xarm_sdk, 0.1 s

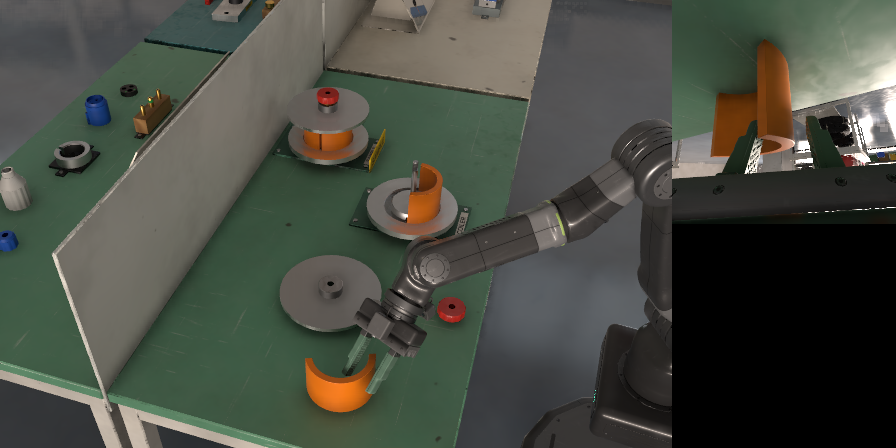R 573 388 68, 26 67 -70, -93 36 0, 42. Base. Camera 339 1075 1033, 28 -70 -66, -93 -37 0
arm.set_servo_cartesian([572.7, 387.8, 68.0, -179.9, 45.8, -111.1])
arm.set_gripper_position(327)
base.move(0.0, 0.0, 0.0)

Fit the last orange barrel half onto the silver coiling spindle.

arm.set_servo_cartesian([572.6, 388.1, 68.2, -179.9, 45.8, -111.1])
arm.set_gripper_position(17)
base.move(0.0, 0.1, 0.0)
